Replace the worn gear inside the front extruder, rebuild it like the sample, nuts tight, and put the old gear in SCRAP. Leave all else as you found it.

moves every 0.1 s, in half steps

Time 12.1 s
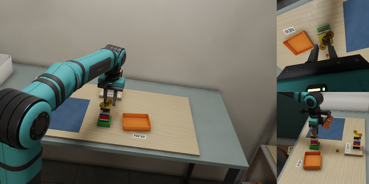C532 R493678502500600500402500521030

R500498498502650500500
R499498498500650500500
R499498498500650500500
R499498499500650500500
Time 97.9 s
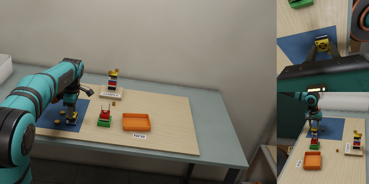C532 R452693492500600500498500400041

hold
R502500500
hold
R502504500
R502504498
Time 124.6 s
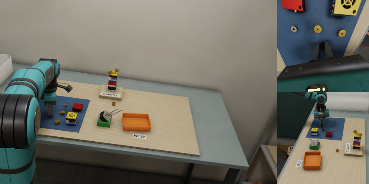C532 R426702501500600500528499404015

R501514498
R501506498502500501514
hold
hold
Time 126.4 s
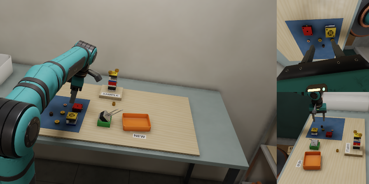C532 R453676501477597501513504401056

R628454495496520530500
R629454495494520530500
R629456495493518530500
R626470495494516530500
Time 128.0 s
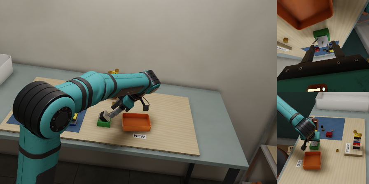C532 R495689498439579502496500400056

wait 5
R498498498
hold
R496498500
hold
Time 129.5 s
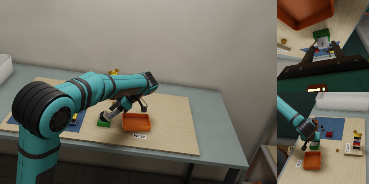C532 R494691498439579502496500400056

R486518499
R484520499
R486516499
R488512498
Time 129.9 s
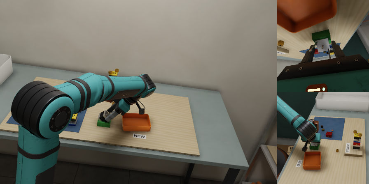C532 R492694498439579502496500400056

hold
R496502498
hold
R498498498500500500460
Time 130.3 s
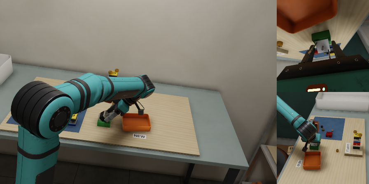C532 R491695498439579502496500400056

R498498498500500500460
R498498498500500500460
R498498498500500500490
R498498498500500500490
R498498498500500500490
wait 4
R500496498500500498500
R502494498500500496500
R502492498500500490500
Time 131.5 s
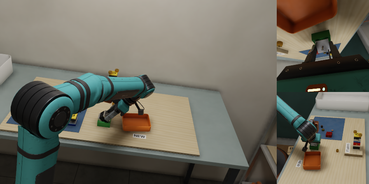C532 R491695498440580502496500400042

R504490498499500482500
R502490500499500474500
R502490500499500468500
R500490500501500464500
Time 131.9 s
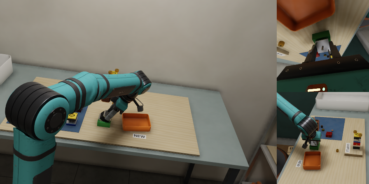C532 R492694498450587501496499400042

R500488498500500460500
R498488498500500458500
R498486498498500456500
R496484498498500458500
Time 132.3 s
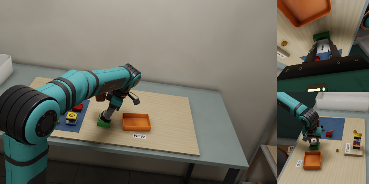C532 R492693498471596501496500400042

R496484500498500458500
R494484498500500460500
R494486498500500460500
R492490498501500464500
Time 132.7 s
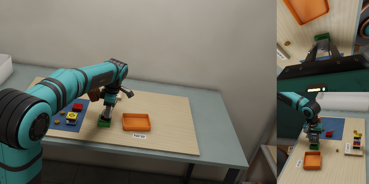C532 R491692498494600500496500400042

R492494498499500466500
R492498498499500470500
R492500500499500474500
R494498500499500478500
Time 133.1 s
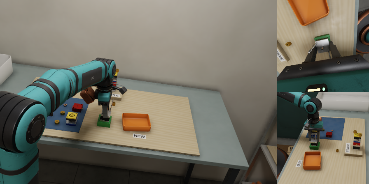C532 R490692499512599500496500400042

R494498498499500480500
hold
hold
hold
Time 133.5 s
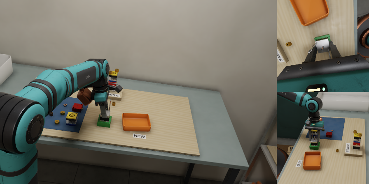C532 R489692499521598499496500400042

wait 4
R500496498
hold
hold
R500504498
R498512498
R498518498
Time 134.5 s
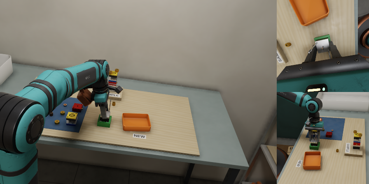C532 R490694499521598499496500400042

R498520498
R498518498
R500514498
R500508498
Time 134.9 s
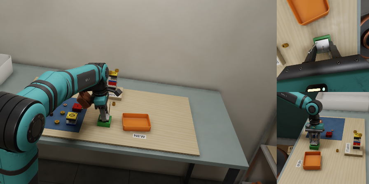C532 R489697498521598499496500400042

R500504498500500500514
hold
hold
hold
hold
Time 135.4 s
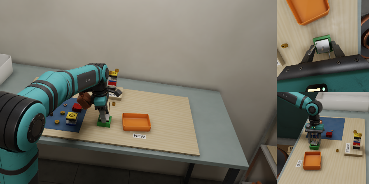C532 R489697498521598499496500400056

hold
R500472498
R500444498
R500416498
R500406498
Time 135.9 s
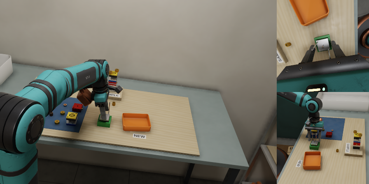C532 R489691498521598499496500400056

R500402498
R500402500500498500500
R503406514498490502500
R505416530496480504500
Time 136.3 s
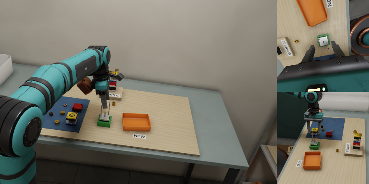C532 R489675499521598499497500400056

R509440550494468508500
R512468562492460510473
R513494569493454512500
R514514572493452511500
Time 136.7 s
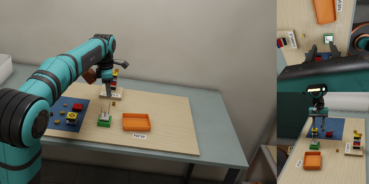C532 R491668508516599499517496402031

R514528571494450511500
R513538571495450511500
R512548571496452511500
R514556573497452512500
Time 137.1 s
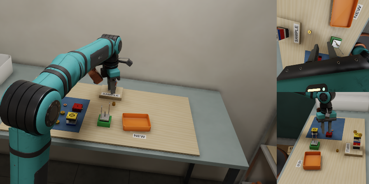C532 R493674520509600499544495410029

R514566571498452513500
R515578571497452512500
R512588564499458512500
R509592553501464508500
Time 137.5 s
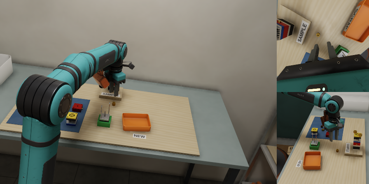C532 R496686532503600499566498425029

R505580534500476506500
R503560517
R500534506
hold
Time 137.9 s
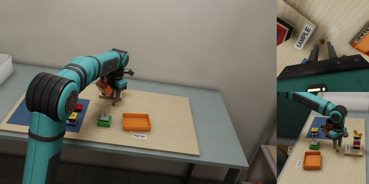C532 R497698536500600499574500433029

R499504499
hold
hold
hold
R499512499
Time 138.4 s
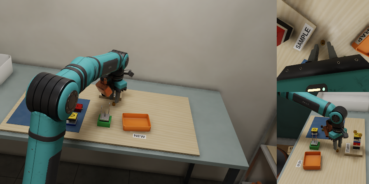C532 R497698536500600500574500433029

R500526497
R500532497
R501526499503500500500
R500514500
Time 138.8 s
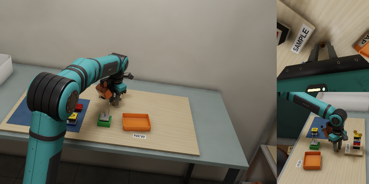C532 R497703536500600500574500433029

R499506499
hold
R499498499500500500471
hold
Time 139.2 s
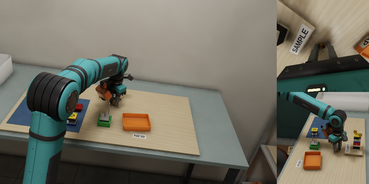C532 R497704536500600501574500433028

hold
hold
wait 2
R500476497
R499450496
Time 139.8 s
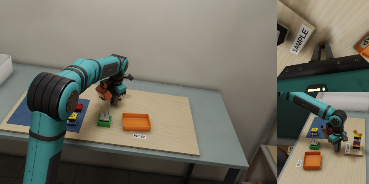C532 R497704536500600500574500433015

R496416484500504500500
R493394471500510500500
R489384450500518500500
R486386433500526500500
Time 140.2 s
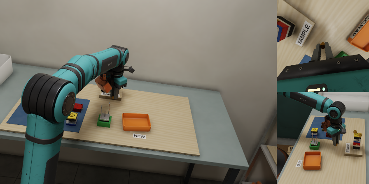C532 R496691534500600500572500430015

R482394414500534500500
R480408402500540500500
R476426388500544500500
R476444382500546500500
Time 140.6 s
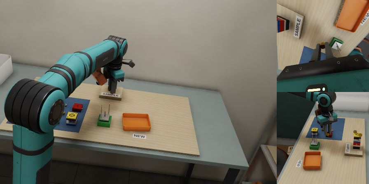C532 R493674518500600501555501416015

R476470384500544500500
R479496396499540502500
R484526423497530501500
R490546452497520501500
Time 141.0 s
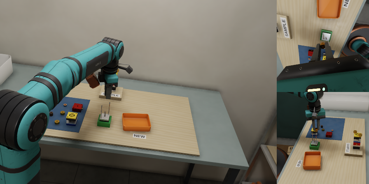C532 R489671501500600501534501406015

R496558477
R499562491
R499552496
R499538497
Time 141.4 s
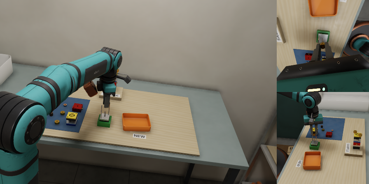C532 R489681499500600500530500405015

R499522497
hold
hold
hold
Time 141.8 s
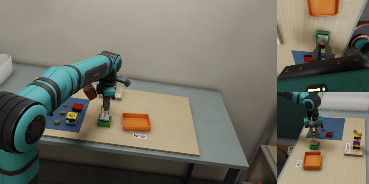C532 R489684498500600500530500405015

hold
R498500499
R496504499
R496508499
R499512497
R499512497
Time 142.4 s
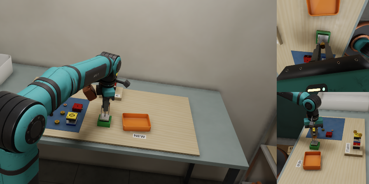C532 R489685498500600500530500405015

R501512498
R500510500
R500510500
hold
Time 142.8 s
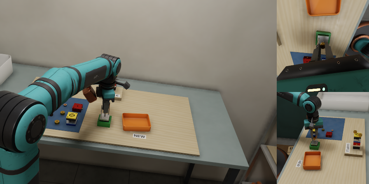C532 R489688499500600500530500405015

R499502497
hold
hold
R499508497
R499518497
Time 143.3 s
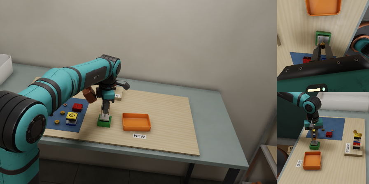C532 R489688498500600500530500405015

R499526497
R500526500
R500522500
R500516500
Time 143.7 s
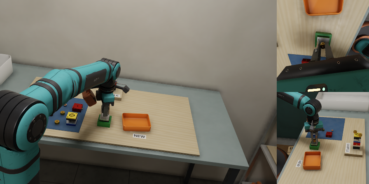C532 R489693499500600500530500405015

R499510497
R499504497503500499514
hold
hold
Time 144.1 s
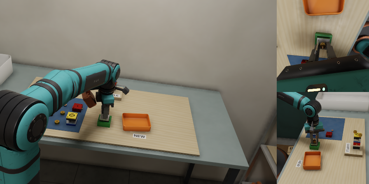C532 R489694499500600500530500405025

hold
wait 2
R501472498
R501446498
R499422497
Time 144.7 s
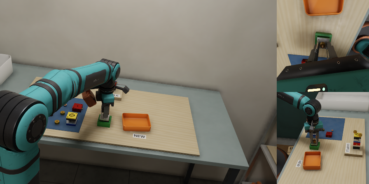C532 R489691498500600501530500405029

R498412499
R496408501
R492408504500502500527
R475424511500508500500
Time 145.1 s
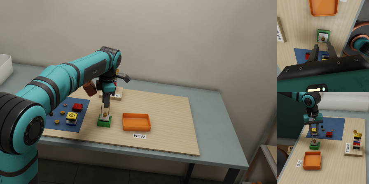C532 R488679499500600501530501405029

R455444522500514500500
R428478537500522500500
R407506551500528500500
R395534556500530502500
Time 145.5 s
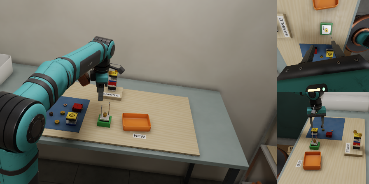C532 R479671504501600501520500402056

R394554560500532502500
R398570557500530502500
R403580551500530500500
R419588544502524500500
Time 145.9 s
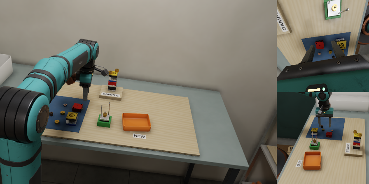C532 R462681513500600500503500400056

R435588534502520500500
R458576520
R478560511
R492534502
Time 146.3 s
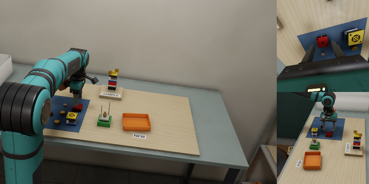C532 R454694518501600500494500400056

R498516500500502502500
hold
hold
hold
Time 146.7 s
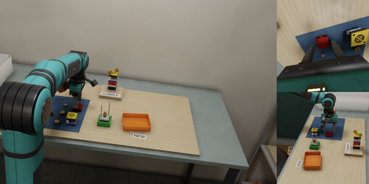C532 R453697518500600500493500400056

R502516498
R502534498
R502542498
R502536498
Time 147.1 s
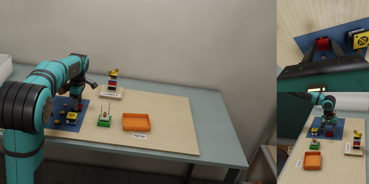C532 R453700518500600500493500400056

hold
R500508498
hold
R500498498502498500460
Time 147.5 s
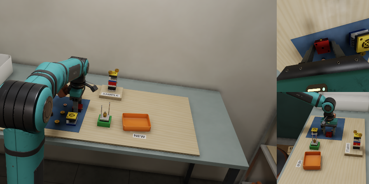C532 R453704518500600500493500400056

R500498498500498500460
R502498498500500500460
R500498498500500500490
R500498498500500500490
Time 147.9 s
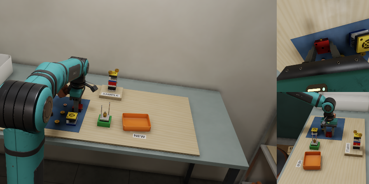C532 R453704518500600500494500400042

R500498498500500500490
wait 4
R502472498
R504442496
R513404491
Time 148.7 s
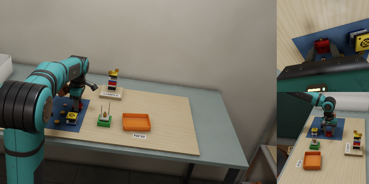C532 R454701518500600500494500400042

R525380482
R546372473
R566376460500498500500
R587392449
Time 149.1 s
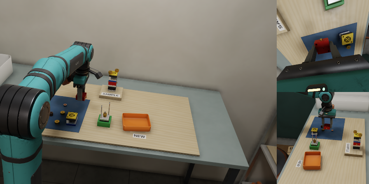C532 R458684516500600500494500400042

R601412440
R615436434
R619460432500498498500
R609490436
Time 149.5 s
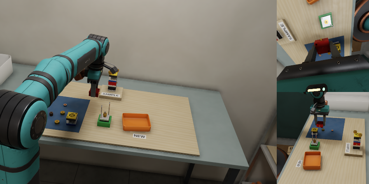C532 R477670505499600501495500400042

R589516447
R559530465
R531532481
R512520491
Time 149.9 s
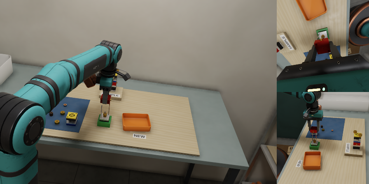C532 R489673499500600500496500400042

hold
hold
hold
R498500498
R496502500
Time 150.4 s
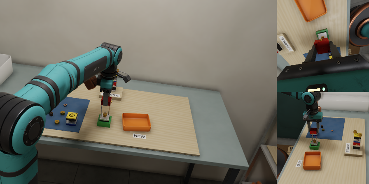C532 R489675498500600500496500400042

R496506500
R498510500
R500512498
R500512498
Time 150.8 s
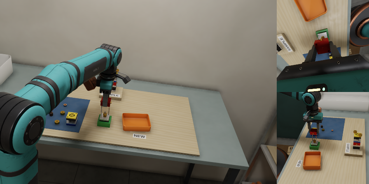C532 R489677499500600500496500400042

R500508498
hold
hold
hold
R498508498
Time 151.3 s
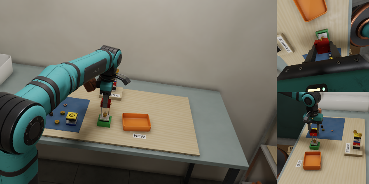C532 R489678499500600500496500400042

R498520498
R498532498
R500536498
R500536498
